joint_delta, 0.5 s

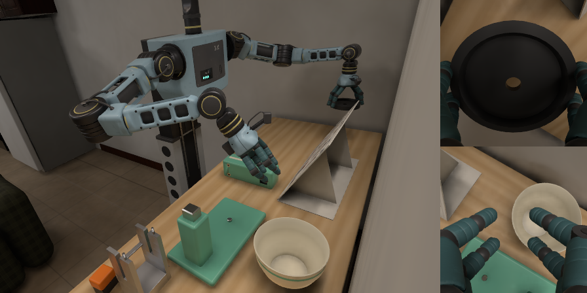R joints 4 74 -6 123 -113 62 -86, 497 -309 257, 56 21 -80, 48 -87 10, 32, tips 19 -24 131, 19 24 131, -19 24 131, -19 -24 131. L joints 57 54 -46 67 -111 94 -138, 544 435 199, 3 -4 -100, -80 -60 0, 112, tips 19 67 130, 19 -68 130, -19 -69 130, -19 68 130. Torso joints 771. Base. Camera 725 -823 625, -52 72 -47, 83 55 -8

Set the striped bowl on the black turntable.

R612390352379440518378501t500500500i500501500m500501500r500499500 L501499500498500500499492t499483505i501525506m501529507r501471507 B500500500
